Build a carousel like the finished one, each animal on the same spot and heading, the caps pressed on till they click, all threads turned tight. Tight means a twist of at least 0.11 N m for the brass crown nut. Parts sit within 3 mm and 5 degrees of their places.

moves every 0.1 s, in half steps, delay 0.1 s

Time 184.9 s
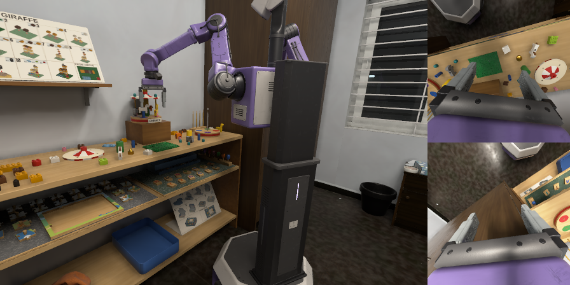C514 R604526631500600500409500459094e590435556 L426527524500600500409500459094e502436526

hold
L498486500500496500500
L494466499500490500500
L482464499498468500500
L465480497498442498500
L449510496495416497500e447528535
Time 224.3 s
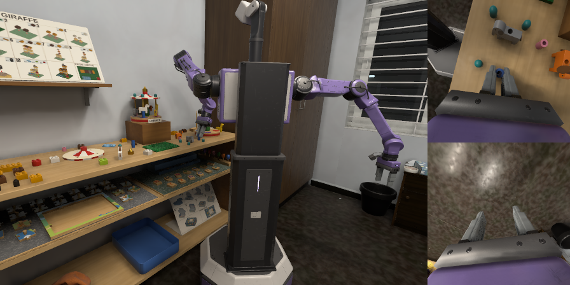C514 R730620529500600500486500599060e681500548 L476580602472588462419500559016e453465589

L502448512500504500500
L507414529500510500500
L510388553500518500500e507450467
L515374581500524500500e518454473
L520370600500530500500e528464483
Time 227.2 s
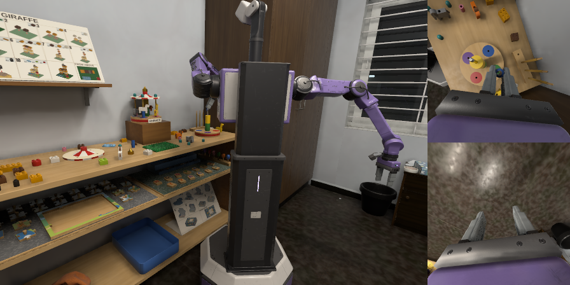C514 R730620529500600500486500599060e681500548 L488540661456588485468500595016e476467597

L498512500
L498512500
L500512500
L500510500
hold
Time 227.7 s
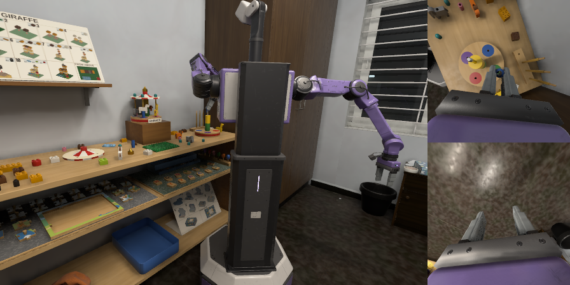C514 R730620529500600500486500599060e681500548 L487542661456588485468500595016e476468598

hold
hold
L500518498
L500540498
L500568498e496534515
L500588500
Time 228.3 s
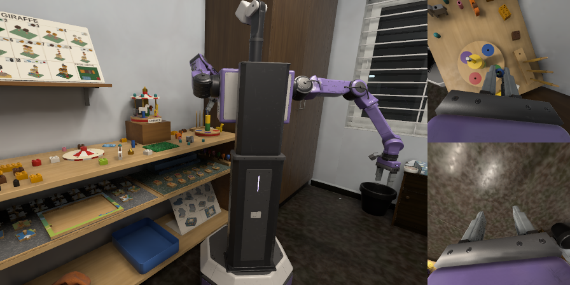C514 R730620529500600500486500599060e681500548 L487546661455588485468500595017e476470599

L502614498
L495624505
L497600505
L500580498
L501558496
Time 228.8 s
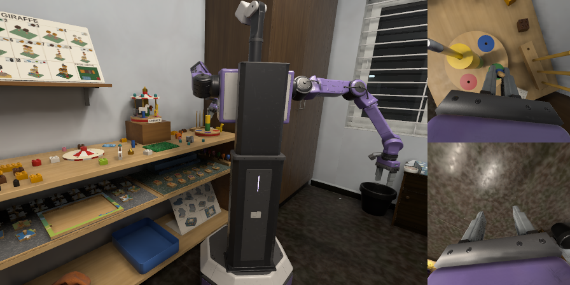C514 R730620529500600500486500599060e681500548 L487566661456588484468501595016e477481603

L500542500e501528508
L500526502e499518504
L500514502500500500514
L500504500
hold
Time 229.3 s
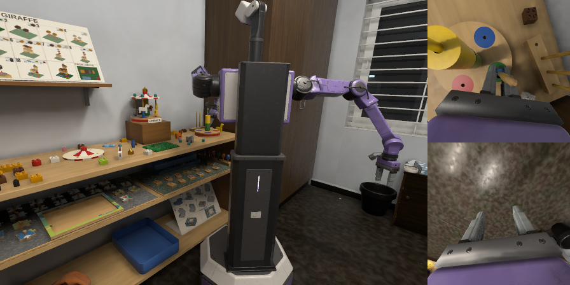C514 R730620529500600500486500599060e681500548 L487573661455588485468500595030e477485604

hold
hold
hold
L500478498
L500454498
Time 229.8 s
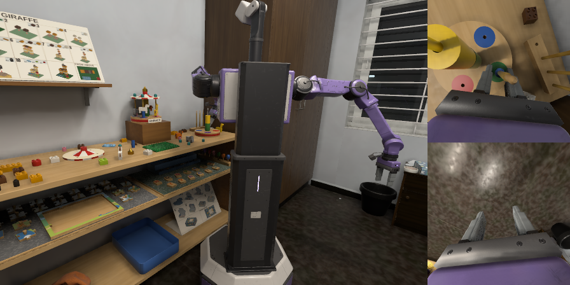C514 R730620529500600500486500599060e681500548 L487573661455588485468500595030e477485604

L500420500
L498394500
L498368500e488432476
L498352498e489428469
L497344496e491430467
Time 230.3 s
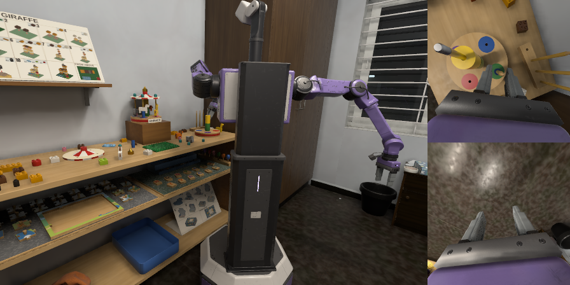C514 R730620529500600500486500599060e681500548 L487554661455588485468500595030e475472600

L492350489500496500500e492432465
L464392461500486500500e467434457
L432444430500474500500e439440449
L406502405498464500500e414454445
L396538395498460500503e406470446
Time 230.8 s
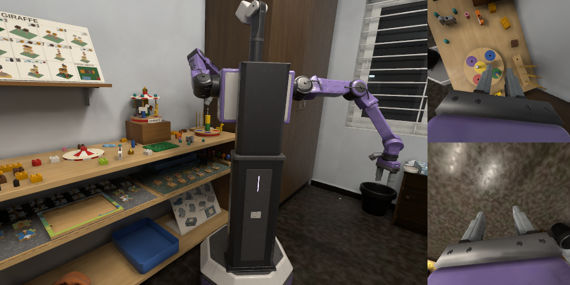C514 R730621529500600500486500599060e681500548 L481531654457588482461499592030e467459590

L394560393498460500500e404484446
L396570393498460500500e406496446
L398574393498460500500e410504445
L398574393498460500500e412510443
L398574393500460500500e413514439
